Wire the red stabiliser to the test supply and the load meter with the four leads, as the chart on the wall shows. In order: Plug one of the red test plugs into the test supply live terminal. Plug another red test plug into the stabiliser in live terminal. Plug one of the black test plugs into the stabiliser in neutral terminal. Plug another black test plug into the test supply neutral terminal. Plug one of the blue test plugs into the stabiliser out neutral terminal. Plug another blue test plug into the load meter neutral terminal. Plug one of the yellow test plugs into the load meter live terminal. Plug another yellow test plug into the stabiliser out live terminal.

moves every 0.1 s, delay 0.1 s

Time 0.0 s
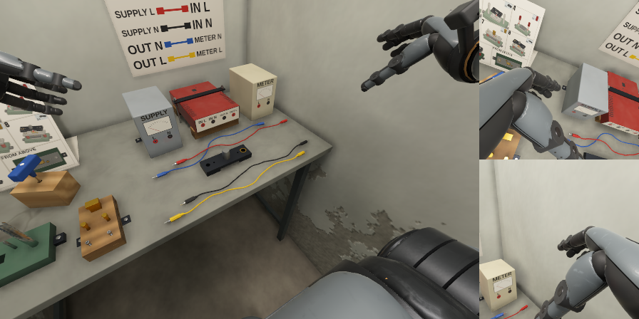C545 R567536351459566563548456576096t517487622i529606624m506607625r482607621e608592269 L416543337562560550578460451096t517513622i529394624m506393625r482393621e377551231 E471545

hold
R500498500 L500498500
R500494500e500494500 L500494500e500494500
R500487500e500487499 L500487500e500487500
R500481500e500481499 L500481500e500481500
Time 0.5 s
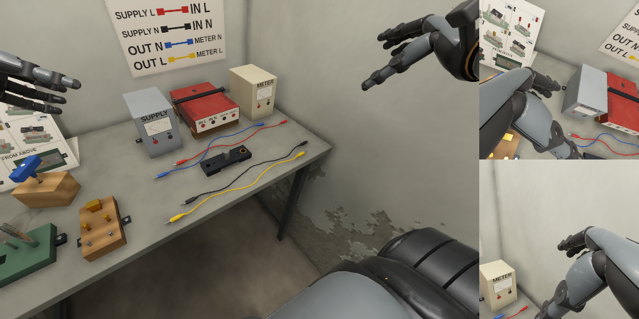C545 R567535351459566563548456576096t517487622i529606624m506607625r482607621e608591270 L416542337562560550577460451096t517513622i529394624m506393625r482393621e377550231 E471545

R500477499e501477502 L500477499e500478500
R500475500e502476503 L500475499e500478501
R500476500e501476503 L500476500e500478501
R500478500e500478501 L500478501e500479501
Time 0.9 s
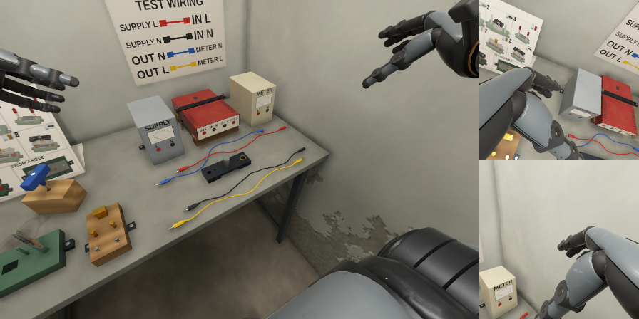C545 R567534351459566563548456576096t517487622i529606624m506607625r482607621e608591270 L416541337562560550578460451096t517513622i529394624m506393625r482393621e377551231 E471545

R500479500e500479500 L500479500e500479500
R500481500e499481499 L500481500e500480499
R500480500e499481499 L500480500e500480499
R500478500e500478500 L500478500e500478500
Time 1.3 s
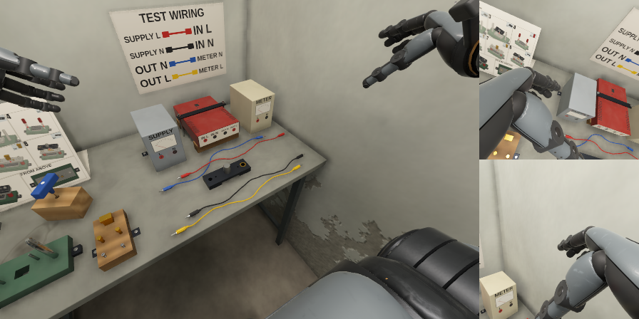C545 R567534351459566563548456576096t517487622i529606624m506607625r482607621e608590271 L416541337562560550578460451096t517513622i529394624m506393625r482393621e377550232 E471545

R500478500e501478500 L500478500e500478500
R500480500e500480500 L500480500e500480500
R500481500e499481499 L500481500e500480500
R500480500e499480499 L500479500e500479500
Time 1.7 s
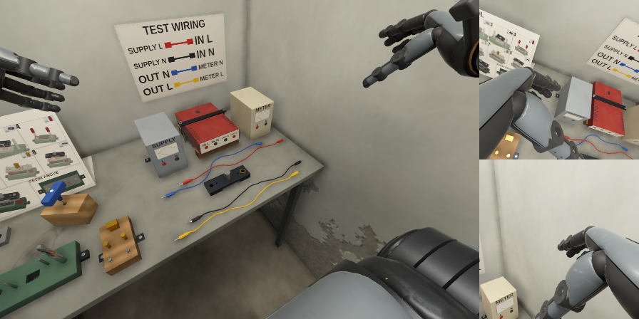C545 R567534351459566563548456576096t517487622i529606624m506607625r482607621e608590271 L416541337562560549577460451096t517513622i529394624m506393625r482393621e377550231 E471545

R500479500e500479500 L500479500e500478500
R500479500e500479500 L500479500e500479500
R500483500e499483497 L500483500e500481499
R500489500e497488496 L500489500e499486498
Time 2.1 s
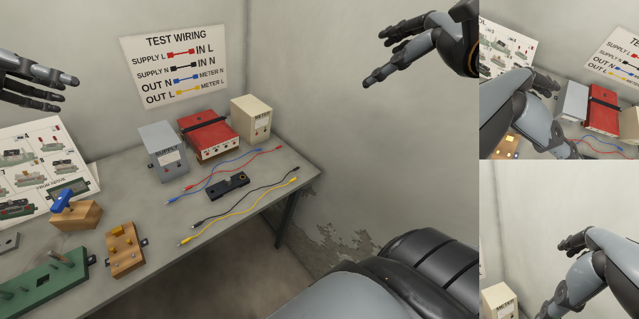C545 R567535351459566563548456576096t517487622i529606623m506607625r482607621e608591270 L416541337562560550577460451096t517513622i529394624m506393625r482393621e377550231 E471545

R500495499 L500496499
hold
hold
hold
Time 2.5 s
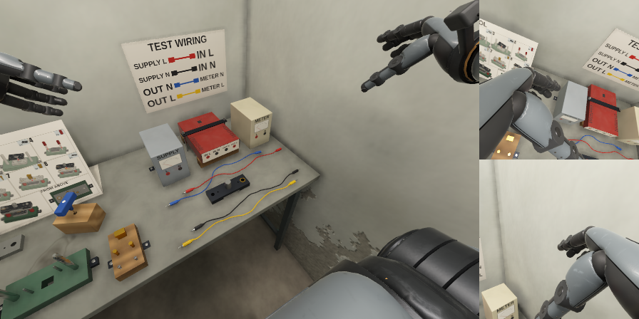C545 R567536351459566563548456576096t517487622i529606623m506607625r482607621e608592269 L416543337562560550578460451096t517513622i529394624m506393625r482393621e377551231 E471545

hold
R500500500
Lm500507500r500502500
Lm500533495r502520501
Lm500555474r504551488
Li500501500m500550458r505561459
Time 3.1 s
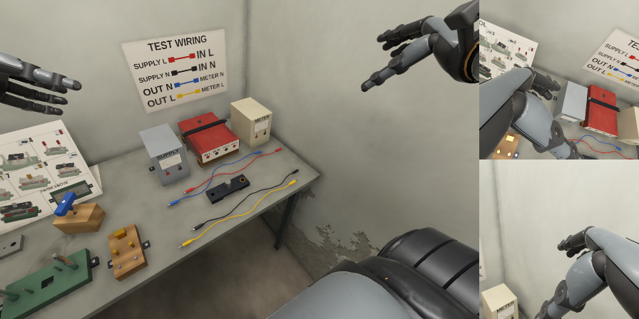C545 R567536351459566563548456576096t517487622i529606623m506607625r482607621e608592269 L416543337562560550578460451091t517513622i529394624m506417622r483407622e377551231 E471545

Lm500527462r503542450
hold
Lm500502493
Lm500500495r500500494
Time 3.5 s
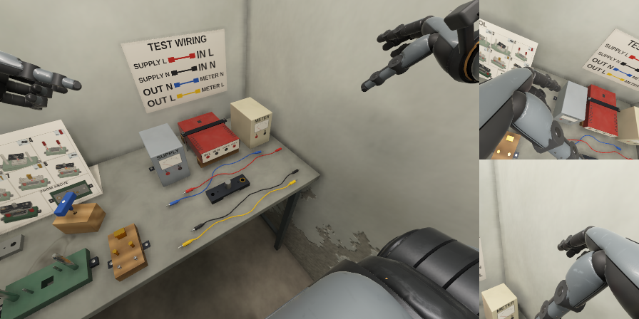C545 R567536351459566563548456576096t517487622i529606623m506607625r482607621e608592269 L416543337562560550578460451071t517513622i529395624m506456580r487461572e377551231 E471545

Lm500500496r500499496
Rm500493500r500499500 Lr500499497
Rm500467495r502480501
Rm500445474r504449488
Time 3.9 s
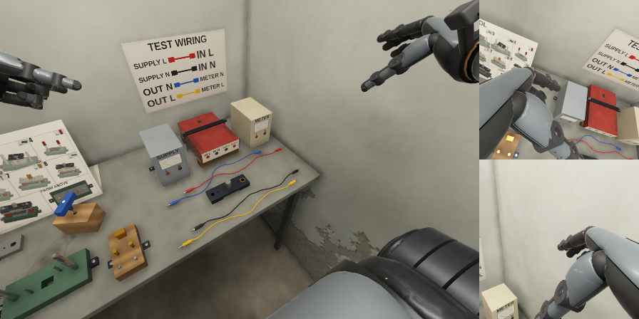C545 R567536351459566563548456576096t517487622i529606623m506605625r482607621e608592269 L416543337562560550578460451071t517513622i529395624m506456575r487460567e377551231 E471545

Ri500499500m500450458r505438458
Rm500473462r503460449
Rr500486462
Rm500498493
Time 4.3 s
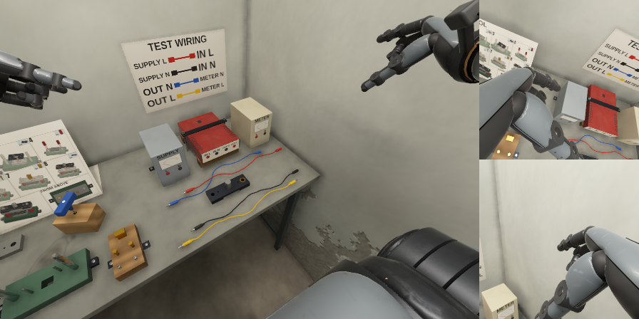C545 R567536351459566563548456576071t517487622i529605624m506545582r487540576e608592269 L416543337562560550578460451071t517513622i529395624m506456575r487460567e377551231 E471545

Rm500500495r500500495
Rt500503501i499492502m500500496 Lt500497501i499508502
R497500501499499501500t500508502i499487502 L499502499500500498500t500492502i499513502
R493501502497497502500t500512501i499485498 L499504498499500496500t500488501i499515498
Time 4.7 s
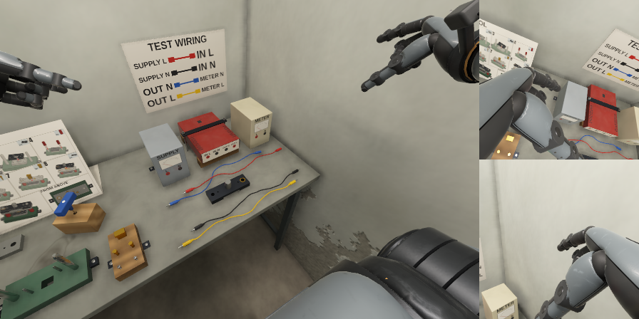C545 R567536351459566563548456576069t517488622i529603624m506544576r487540567e608592269 L416543337562560550578460451069t517512622i529397624m506456575r487460567e377551231 E471545

R487503502494494503500t500511501i499489495 L498508497498499493500t500489501i499511495
R481505503492491504500t500510497i499490489 L496512496497498490500t500490497i499510489
R477507504490489505500t500511491i499489487 L495514495496498486500t500489491i499511487
R474507504488489506500t500513485i499490490 L495515494496498485500t500487485i499510490
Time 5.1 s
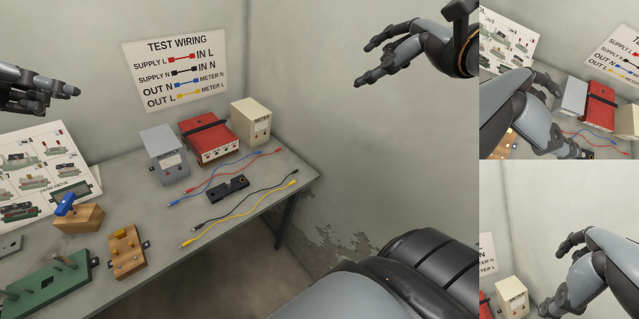C545 R560538352450569552542467584042t517504622i527582617m506544575r487540567e609588274 L415546336569554549573449454042t517496622i527418617m506456575r487460567e376555228 E471545

R474507503486489506500t500511487i499490495 L495516493496498484500t500489487i499510495
R474507501486489506500t500510492i499491498 L495515492496498484500t500490492i499509498
R475507500486489507500t500509497i499494499 L494515491496498484500t500491497i499506499
R477508499485490507500t500505499i500496500 L494514491496497484500t500495499i500504500
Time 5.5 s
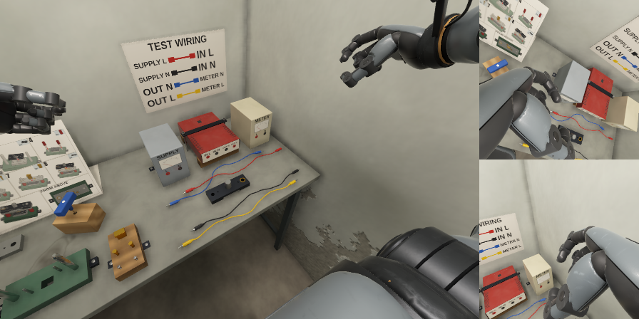C545 R548541352437572528529488595021t517519608i526569609m506544575r487540567e610581280 L414552332578539548560431459021t517481608i526431609m506456575r487460567e375562223 E471545

R478508499484491506500 L494513492496497484500
R479508498484492506500t500501500 L493512492497497484500t500499500
R480508498484493506500t500502500 L493512491497496484500t500498500
R481509497484494506500t500503500 L493512491497496485500t500497500
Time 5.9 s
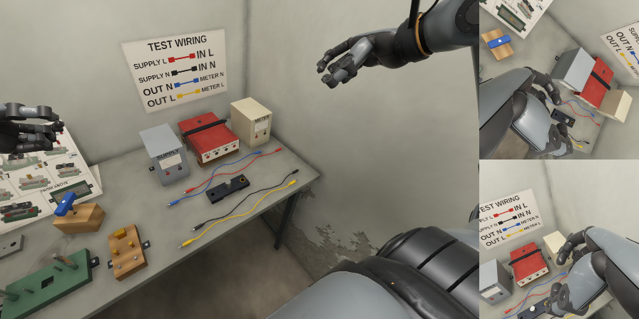C545 R539545350428569502516514598016t517523607i526567609m506544575r487540567e610576285 L411558329583522551543416466016t517477607i526433609m506456575r487460567e376569216 E471545

R482509497483495506500t500500499i500498500 L494511491497496485500t500500499i500502500
R483509497483495506500t500503499i499495498m500500498r500500498 L494510491497496484500t500497499i499505498m500500498r500500498
R483509497483496507500t500501500i500499499m500500499r500500499 L494509492497496484500t500499500i500501499m500500499r500500499
R484510497483497507500t500504500i500498499m500500499r500500499 L493510492497496484500t500496500i500502499m500500499r500500499
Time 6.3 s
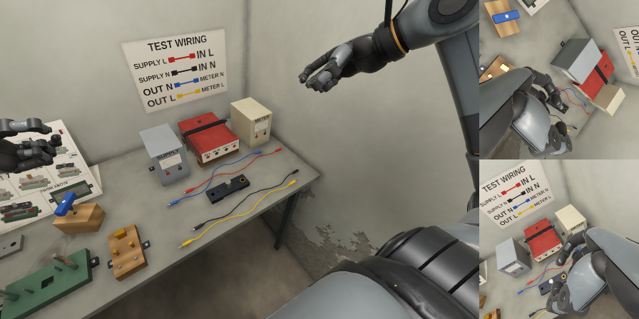C545 R532548349423562483508536593013t517525607i526564609m506544575r487540567e609573288 L409561326583507555527408471013t517475607i526436609m506456575r487460567e376574212 E471545

R485511497483498507500t500500501i500503501m500500501r500500501 L493509491498496484500t500500501i500497501m500500501r500500501
R486511498483499507500 L494509491498495484500
R487511498483500508500 L494508492498495485500
R487512498483501508500 L495507492498495485500
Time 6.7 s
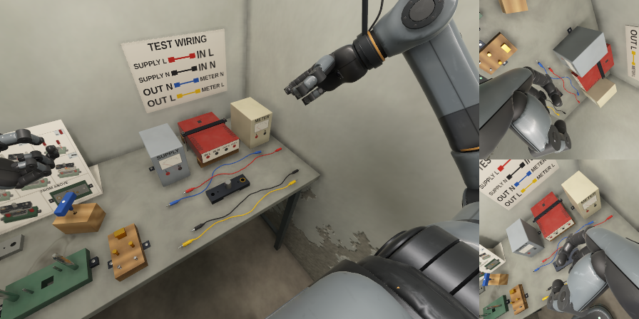C545 R524552347418544465499561579012t517527608i526566609m506544575r487540567e608573291 L405565322578488562504403477012t517473608i526434609m506456575r487460567e379582204 E471545

R488512498483502508500 L495507493499495484500
R488512499483502508500 L495507493499495484500
R488512499483503509500 L495506493499494485500
R489513499484504509500 L496505494499494485500
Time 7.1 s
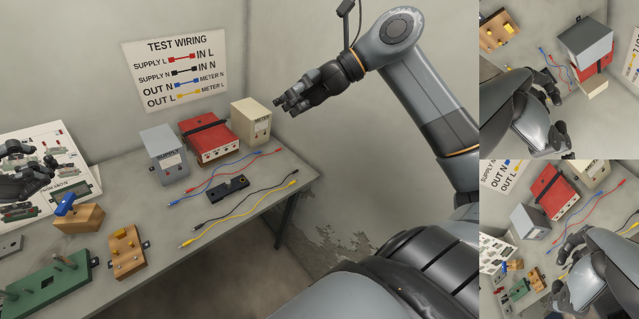C545 R518557346412524458492579561012t517526608i526566609m506544575r487540567e607576291 L402567319568473568483404478012t517474608i526434609m506456575r487460567e383589199 E471545

R490513499484504508500 L497505494499494484500
R490513499484504508500 L498505494499494484500
R490513500484505509500 L498505495499494485500
R490512499484506509500 L498504496500494485500
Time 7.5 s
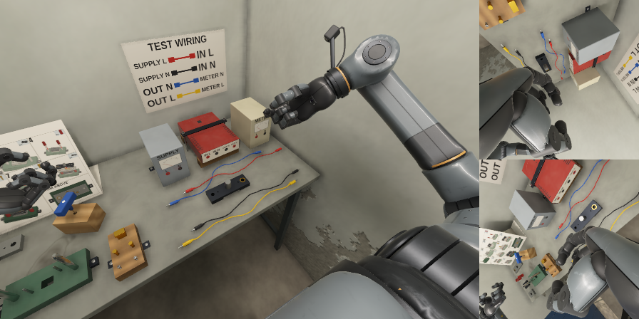C545 R514561346409505460486589543012t517526608i526566609m506544575r487540567e606580290 L401569317556461573466409477012t517474608i526434609m506456575r487460567e386593195 E471545

R490512499484506509500 L498503497500493485500
R490512499484506509500 L500503497499493485500
R491512500485506508500 L500502497499493485500
R491511500485506508500 L500502498500493485500
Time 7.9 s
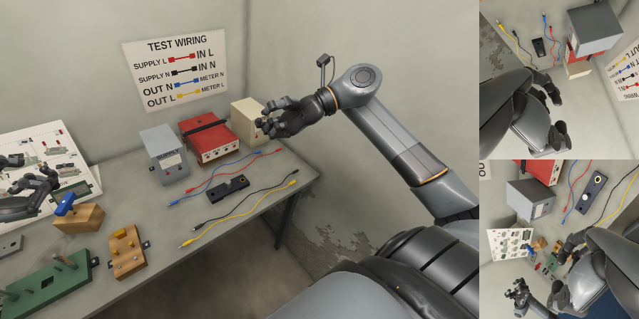C545 R509566346406481471475595520012t517526608i526566609m506544575r487540567e604589286 L399570315536450579447420473012t517474608i526434609m506456575r487460567e393601189 E471545

R491511500485507509500 L501502499500493485500
R491511500485507509500 L501502499500493485500
R492510500485507508500 L502501499500493485500
R492510500484507508500 L502501500500493485500
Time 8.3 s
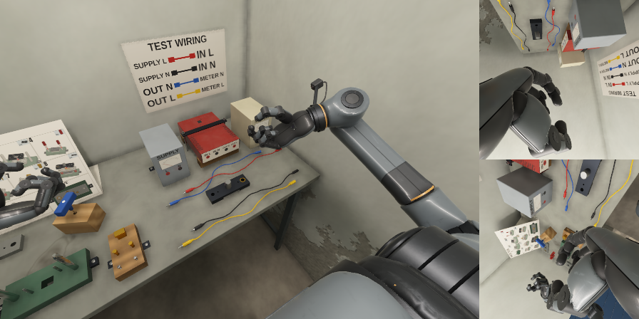C545 R506569346407466484465594504012t517526608i526566609m506544575r487540567e602594282 L399571315518445582435431468012t517474608i526434609m506456575r487460567e398605187 E471545

R492509500484507509500 L502500500499493485500
R492508500486507508500 L502500500499493486500
R496505500492504505500 L501500500500495491500
R499502500
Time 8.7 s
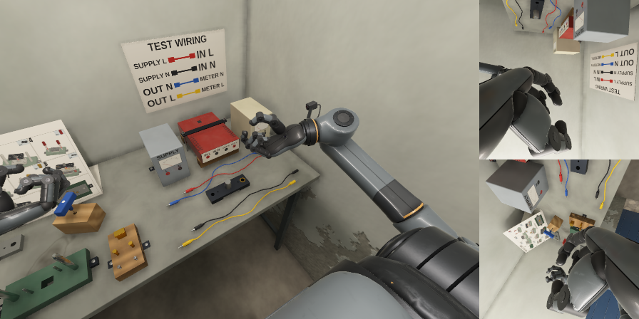C545 R502573347412453504453587487012t517526608i526566609m506544575r487540567e600601275 L399571315495444583425448460012t517474608i526434609m506456575r487460567e404609184 E471545

R500500501499500500500 L500500500
hold
R500500500
R500500499500501501500 L500500500500500499500
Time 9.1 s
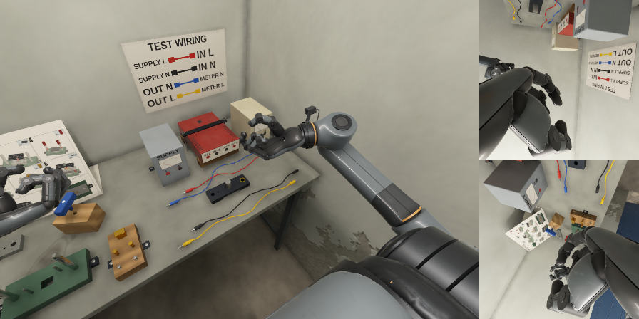C545 R502573347412452505452586485012t517526608i526566609m506544575r487540567e600601276 L399571315494444583425448459012t517474608i526434609m506456575r487460567e404609184 E471545

R497503500494503504500 L501499500500497494500
R494506501488506506500 L502499500499494489500
R493508501485507508500 L503500500499493486500
R493508500485508509500 L502500500499492485500
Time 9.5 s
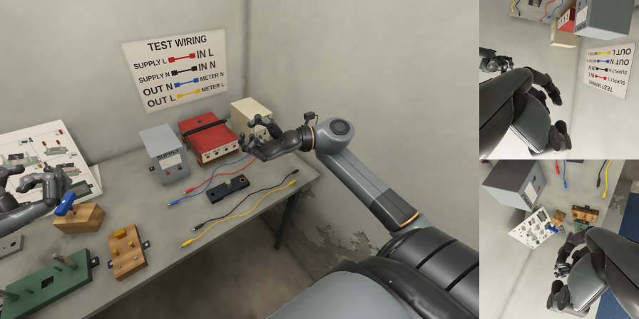C545 R500574348416448516446581479012t517526608i526566609m506544575r487540567e598604272 L399571315483446582422456456012t517474608i526434609m506456575r487460567e407611183 E471545

R493507501485508509500 L502499500499492485500
R493506501485507508500 L502499499499492485500
R494506502484507508500 L501500499499492485500
R494506502484507508500 L501500500499492486500
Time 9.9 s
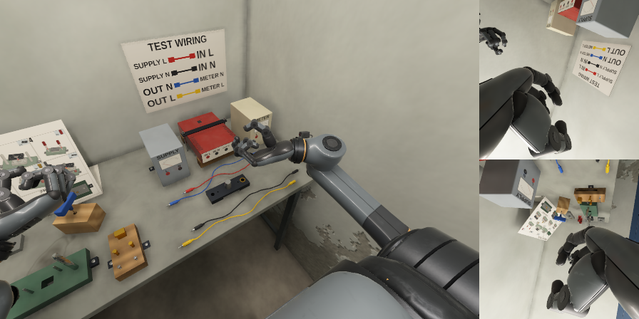C545 R498577349426444537433567469012t517526608i526566609m506544575r487540567e595608266 L399571315462453580420474446012t517474608i526434609m506456575r487460567e409612181 E471545

R495506502484507508500 L500500499499492486500
R495506502485507508500 L500501498499492486500
R495505502485508508500 L499502498499492486500
R495505502485507509500 L499502498499491486500
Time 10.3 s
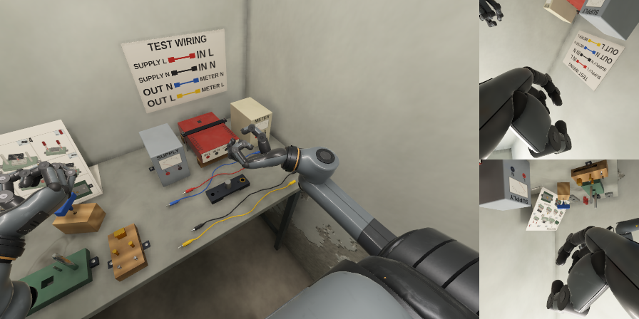C545 R496580351438446557422550463012t517526608i526566609m506544575r487540567e592611261 L398571314444464575423490437012t517474608i526434609m506456575r487460567e408611180 E471545

R495505502484507509500 L499502498498491486500
R495505502484507508500 L498503497498491486500e488491501
R495505502485507508500 L497504497499491486500
R496506503485507508500 L497505496499491486500
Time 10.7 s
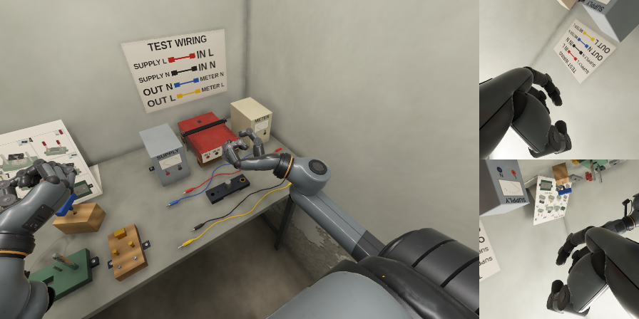C545 R494582352451455575413531462012t517526608i526566609m506544575r487540567e590613257 L397573313428479566432504427012t517474608i526434609m506456575r487460567e404608181 E471545

R496505503484507508500 L496505496498491486500
R496505502484507508500 L496505495498490487500
R496506502484506508500 L496507495498490487500
R496506503484506508500 L496509495498490487500
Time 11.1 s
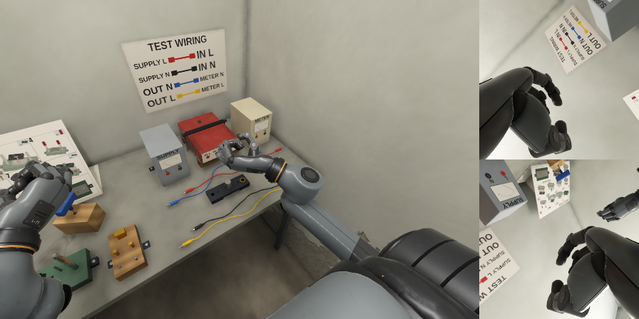C545 R493585354463467587407514466012t517526608i526566609m506544575r487540567e589613256 L395576311418494557442514419012t517474608i526434609m506456575r487460567e404609183 E471545

R496506503484506508500 L495510494498489487500
R495506502484506507500 L494510494498489488500
R495506502484506507500 L494510494499489488500
R495507502484507507500 L495511493499488488500
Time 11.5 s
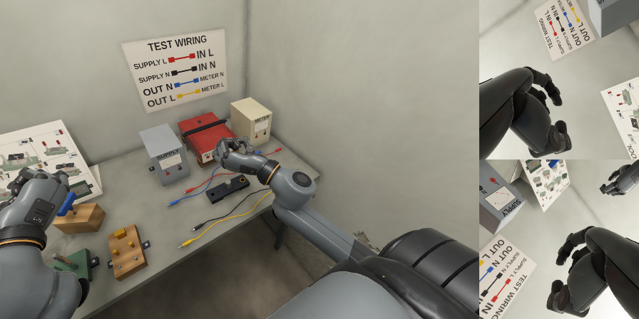C545 R491588355475488596404493474012t517526608i526566609m506544575r487540567e591612260 L392581307410513542461521410012t517474608i526434609m506456575r487460567e410615188 E471545

R494508502484507507500 L495512493498488489500
R494508501484506507500 L494512493498488489500
R494509501484506507500 L494512492499487490500
R493509501483506507500e494503513 L494513491499486490500
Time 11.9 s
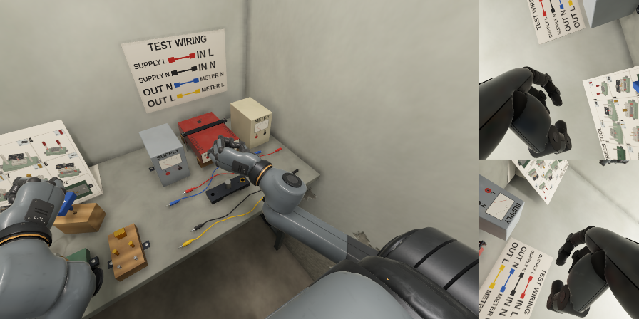C545 R490592356484507599403480486012t517526608i526566609m506544575r487540567e591611265 L390586304408528528479524405012t517474608i526434609m506456575r487460567e414618192 E471545

R492509501483507506500e491505515 L495514491498486490500
R491510501483507505500e489505515 L495513492498486491500
R491510501483507505500e486506515 L495513492499486492500
R491510500483507504500e484508514 L496513491500486492500
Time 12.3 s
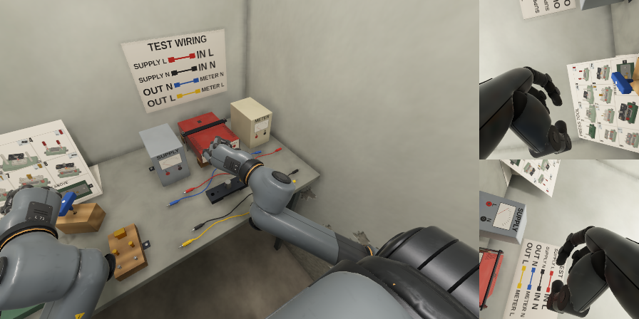C545 R486598357493533594405468504012t517526608i526566609m506544575r487540567e586614272 L387593299410543505505524403012t517474608i526434609m506456575r487460567e422623200 E471545

R490511500483507503500e480510514 L497513490499485492500
R489511500483508503500e476510514 L497512490499485493500
R489511501483509502500 L497512490499484494500
R490510501484510501500 L498512490500484494500
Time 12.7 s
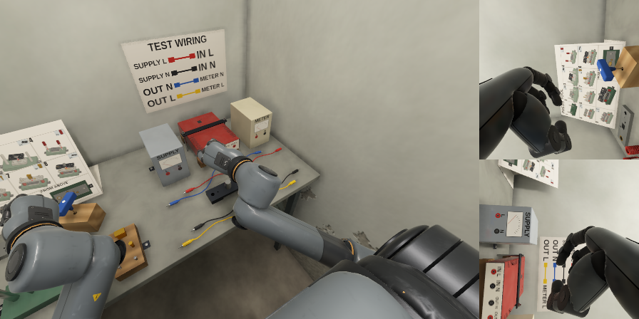C545 R482604356501555583408467523012t517526608i526566609m506544575r487540567e576618278 L386599294416552486529521407012t517474608i526434609m506456575r487460567e428625206 E471545

R491509502485511500500 L500512489500484495500
R491508502485512499500 L501510489500484496500
R492505502486513498500 L502509490500484496500e507501514
R494503502488514498500 L502509490500484496500
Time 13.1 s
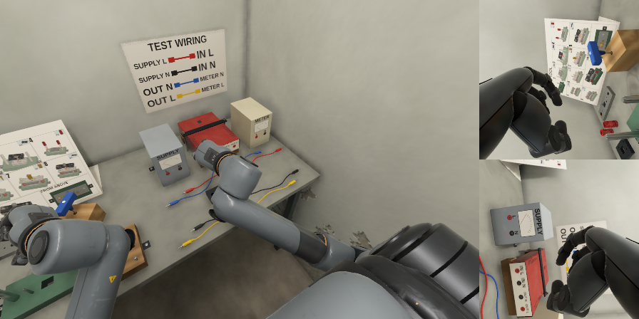C545 R478608356514573567414475544012t517526608i526566609m506544575r487540567e561622284 L387604289425558467552519416012t517474608i526434609m506456575r487460567e432626211 E471545

R495501502490513498500 L502508491500486497500
R497499502492511497500 L503506492501488498500
R499498501494508498500 L503504494501491498500
R499499500497506499500 L502502496500494499500
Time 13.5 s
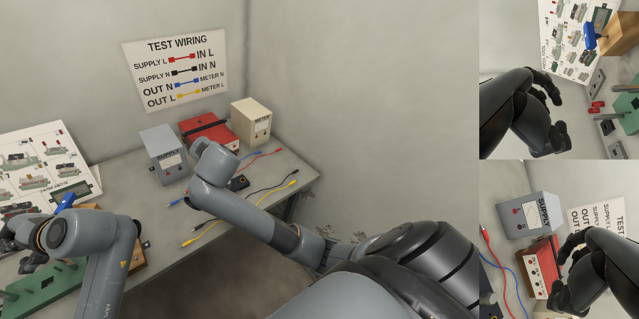C545 R477609357528580553422486562012t517526608i526566609m506544575r487540567e550622288 L388607284436561454568517428012t517474608i526434609m506456575r487460567e436626215 E471545

hold
hold
R500499500
hold
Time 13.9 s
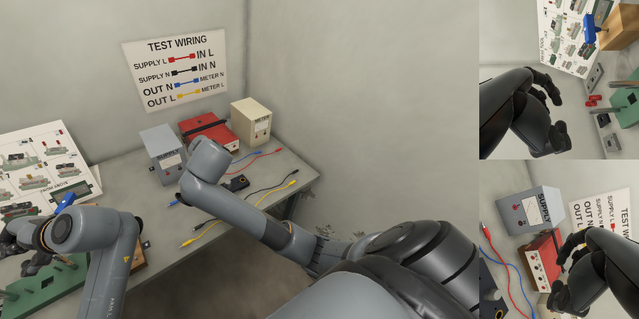C545 R477608357530581551425487565012t517526608i526566609m506544575r487540567e548622289 L389607284438561451570517431012t517474608i526434609m506456575r487460567e436626215 E471545

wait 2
B500500498
B500500490
B500500478
R501500501 B500500466
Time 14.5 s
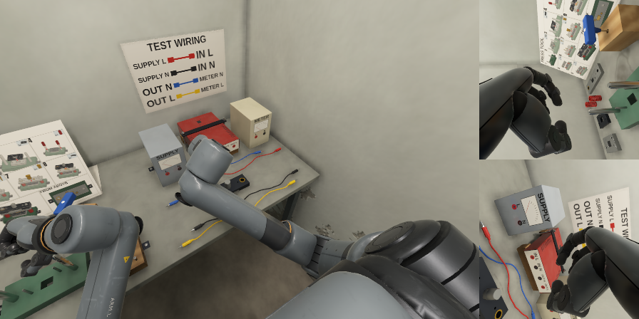C545 R477608357530581551425487565012t517526608i526566609m506544575r487540567e549622289 L389608284438562452570517431012t517474608i526434609m506456575r487460567e436626216 E471545

R502500501499500500500 L501500501 B500500456
B500500447
R501500500 L501500501 B500500439
R501500500 B500500432
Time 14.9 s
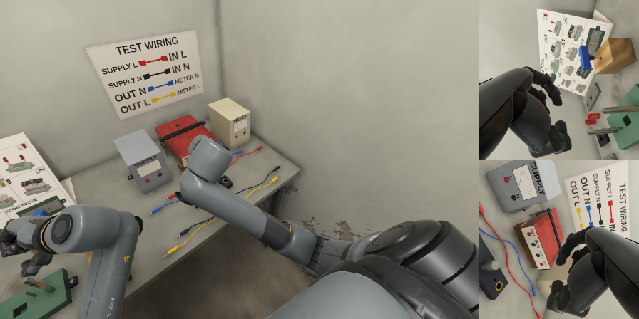C545 R477608357530581550425488565012t517526608i526566609m506544575r487540567e550622288 L389608284438561452570517431012t517474608i526434609m506456575r487460567e436626217 E471545

B500500427
R501500500 B500500422
R501500500500501500500 B500500420
B500500420
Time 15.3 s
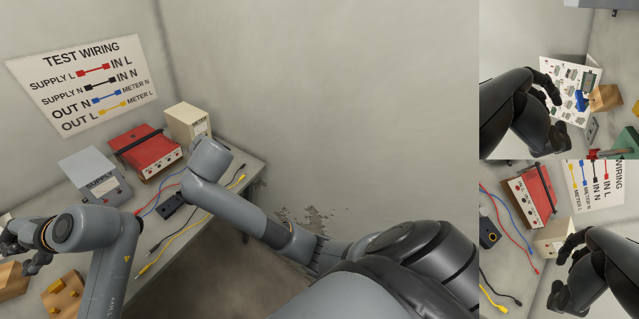C545 R478608357530581550425488565012t517526608i526566609m506544575r487540567e550622288 L389608284438561451570517431012t517474608i526434609m506456575r487460567e436626218 E471545

L500500500 B500500421
L500500500 B500500422
B500500426
B500500432
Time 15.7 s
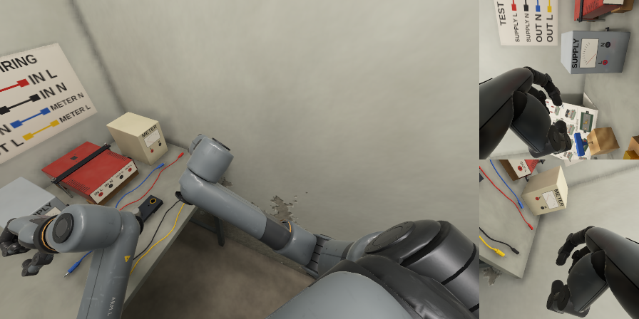C545 R478608357531581550425488565012t517526608i526566609m506544575r487540567e550622288 L389608284438561451570517431012t517474608i526434609m506456575r487460567e436626218 E471545

B500500440
B500500449
L499500499 B500500459
R499500499 B500500469
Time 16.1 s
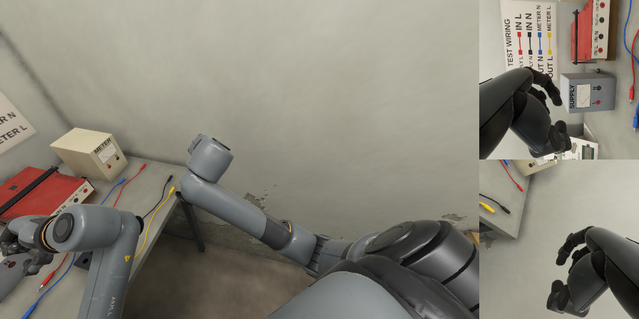C545 R478608357531581550425488565012t517526608i526566609m506544575r487540567e548622288 L389608284438561451570517431012t517474608i526434609m506456575r487460567e436626217 E471545

L499500499 B500500479
R498500500 L499500499
R498500500500499500500 L499500498 B504500505
B512500522
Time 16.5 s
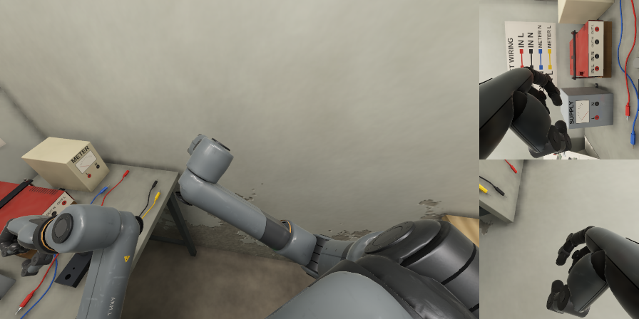C545 R477608357530581550425488565012t517526608i526566609m506544575r487540567e547622290 L388607284438561451570517431012t517474608i526434609m506456575r487460567e435626215 E471545

L498501500 B523501540
R496501502 B531502555
R495502503 L496503503 B537502563
L497502500500499499500 B540502566
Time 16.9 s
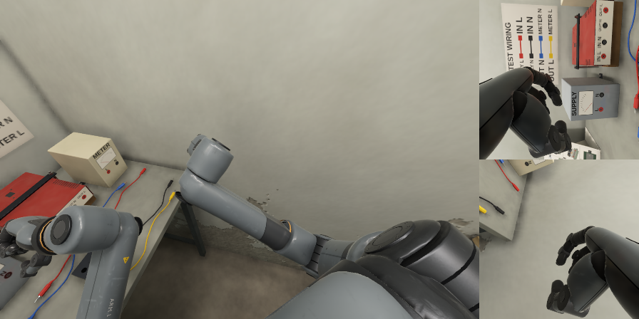C545 R477608357530581550425487565012t517526608i526566609m506544575r487540567e547622290 L388607283438561452570517431012t517474608i526434609m506456575r487460567e435626216 E471545

B540502567
B536502563
B531502552
B523501537
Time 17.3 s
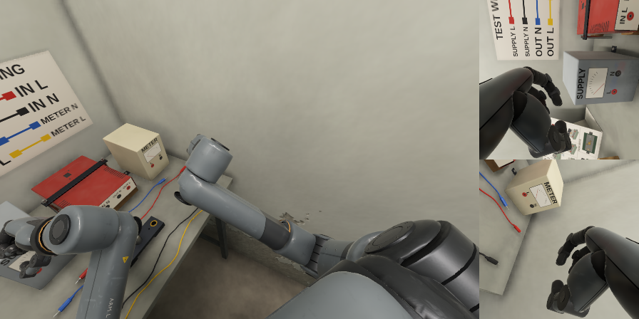C545 R477608356530581550425488565012t517526608i526566609m506544575r487540567e546622291 L388608283439562451571516431012t517474608i526434609m506456575r487460567e435626215 E471545

L502499500 B513501519
R503499498
R505498498
hold
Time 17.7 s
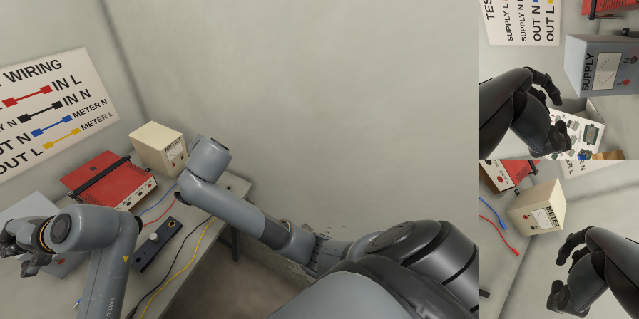C545 R477609356530581550425488565012t517526608i526566609m506544575r487540567e548622289 L389608283439562451571516431012t517474608i526434609m506456575r487460567e436626215 E471545

R500500500
L498501502
hold
hold
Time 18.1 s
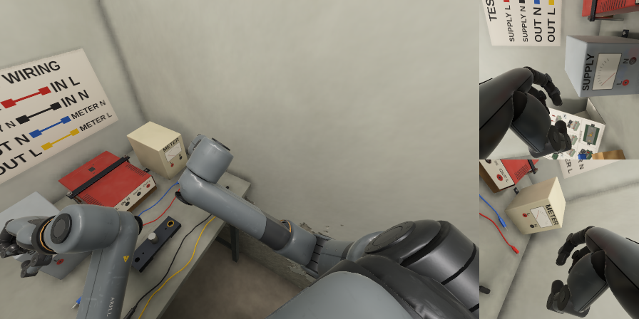C545 R477608357530581550425488565012t517526608i526566609m506544575r487540567e548622289 L389608283438562451571516431012t517474608i526434609m506456575r487460567e436626216 E471545

hold
E508502
E531508
E564516
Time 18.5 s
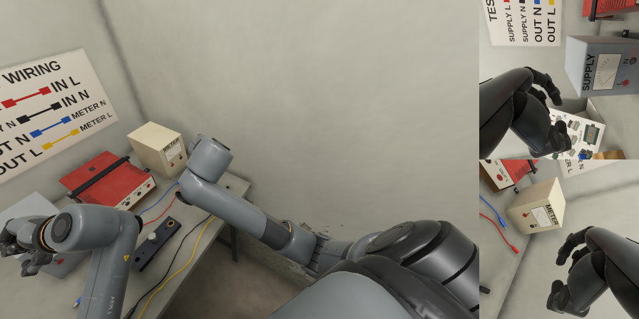C545 R479608357531581550426488566012t517526608i526566609m506544575r487540567e548622288 L389607285438562452570516430012t517474608i526434609m506456575r487460567e436626217 E472545

E596524
E616529
E618529
E601525
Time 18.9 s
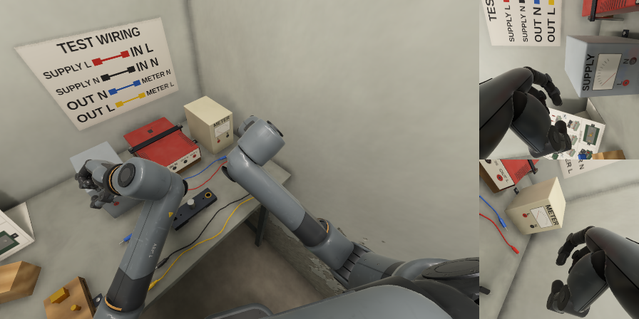C550 R522606357545581537451488586012t517526608i526566609m506544575r487540567e565620270 L414606318426562475544516412012t517474608i526434609m506456575r487460567e435624239 E491549

E568517
hold
hold
hold
